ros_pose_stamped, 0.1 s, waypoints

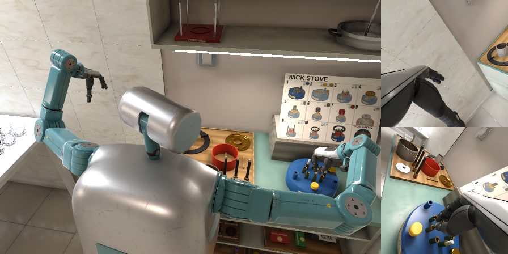R 471 -515 141, 1 0 -100, 62 79 0, 0, tips 15 37 125, 24 51 126, 6 51 125. L 432 449 357, 0 0 -100, -100 0 0, 96, tips 15 12 123, 21 -106 124, 4 -106 125. Base. Camera -368 -271 940, 74 26 -62, 32 -95 -2
right_pose: {position: {x: 0.4712, y: -0.5154, z: 0.1407}, orientation: {x: 0.327, y: 0.945, z: 0.001, w: 0.003}}
right_gripper: {position: 0.0000}
right_thumb: {thumb_x: 0.0153, thumb_y: 0.0371, thumb_z: 0.1247}
right_index: {index_x: 0.0239, index_y: 0.0507, index_z: 0.1257}
right_middle: {middle_x: 0.0060, middle_y: 0.0508, middle_z: 0.1252}
left_pose: {position: {x: 0.4319, y: 0.4490, z: 0.3567}, orientation: {x: 0.707, y: -0.707, z: 0.000, w: 0.000}}
left_gripper: {position: 0.0960}
left_thumb: {thumb_x: 0.0152, thumb_y: 0.0119, thumb_z: 0.1231}
left_index: {index_x: 0.0212, index_y: -0.1056, index_z: 0.1243}
left_middle: {middle_x: 0.0041, middle_y: -0.1062, middle_z: 0.1253}
base: {forward: 0.0000, left: 0.0000, turn_left: 0.000}

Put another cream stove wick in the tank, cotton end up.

right_pose: {position: {x: 0.4723, y: -0.5169, z: 0.1167}, orientation: {x: 0.323, y: 0.946, z: 0.001, w: 0.000}}
right_thumb: {thumb_x: 0.0153, thumb_y: 0.0396, thumb_z: 0.1240}
right_index: {index_x: 0.0236, index_y: 0.0494, index_z: 0.1252}
right_middle: {middle_x: 0.0059, middle_y: 0.0491, middle_z: 0.1245}
left_pose: {position: {x: 0.4317, y: 0.4489, z: 0.3569}, orientation: {x: 0.707, y: -0.707, z: 0.000, w: 0.000}}
base: {forward: -0.0001, left: -0.0002, turn_left: 0.000}
